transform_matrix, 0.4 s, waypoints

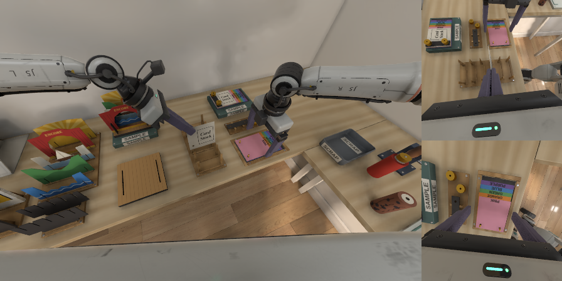R 477 -197 43, 8 -2 -100, -94 -34 -7, 122. L 465 50 125, 6 -58 -81, -94 -31 15, 1. Base. Head -2 54. Camera 144 -3 504, 59 -3 -81, -4 -100 0
right matrix: 0.338 -0.938 0.077 0.477 -0.940 -0.340 -0.020 -0.197 0.045 -0.066 -0.997 0.043; gripper: 0.122
left matrix: 0.344 -0.937 0.064 0.465 -0.749 -0.315 -0.582 0.050 0.566 0.152 -0.810 0.125; gripper: 0.001
base: 0.000 0.000 0.000
head: -0.042 0.939

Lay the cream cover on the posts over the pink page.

right matrix: 0.387 -0.862 0.328 0.489 -0.922 -0.367 0.124 -0.168 0.014 -0.351 -0.936 0.122
left matrix: 0.473 -0.880 -0.050 0.494 -0.690 -0.335 -0.641 0.036 0.548 0.337 -0.766 0.209; gripper: 0.000
